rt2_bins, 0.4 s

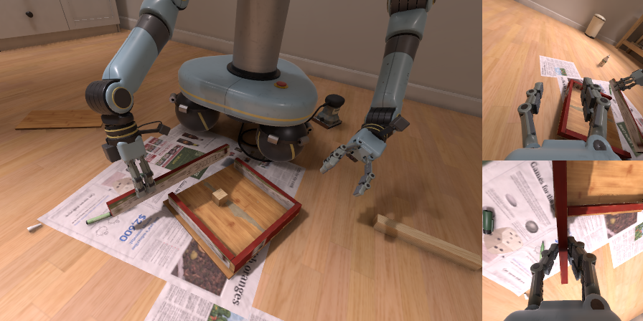R 526 -57 83, 10 26 -96, 31 91 28, 15. L 369 374 206, 93 -25 -27, -15 -93 34, 68. Camera 792 289 526, -72 -26 -64, -42 90 11

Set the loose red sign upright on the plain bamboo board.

0 123 61 159 111 120 196 253 137 74 110 88 195 189 88
